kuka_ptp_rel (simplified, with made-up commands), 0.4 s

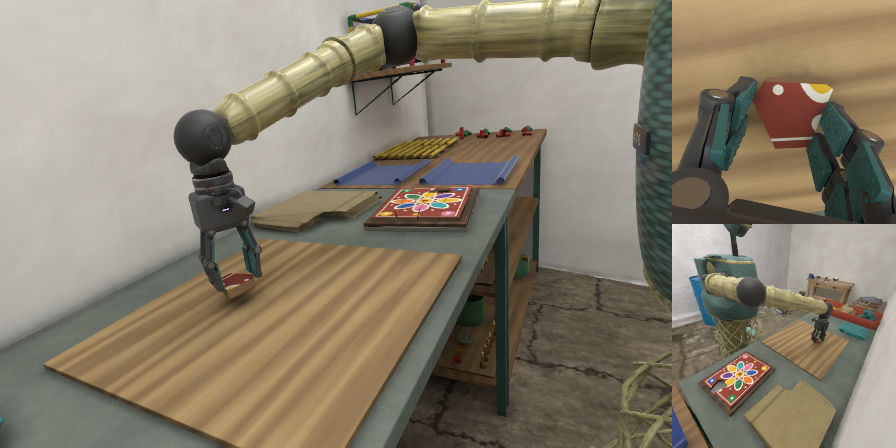R joints 100 19 70 89 99 74 -78, 782 55 66, 0 0 -100, 57 82 0, 55. Torso joints 609. Base. Camera 328 579 344, 41 -86 -31, -91 -38 -13

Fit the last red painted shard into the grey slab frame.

PTP_REL {A1 2.86, A2 7.20, A3 -1.39, A4 7.76, A5 -0.14, A6 -0.10, A7 7.86}
GRIP(44.6)
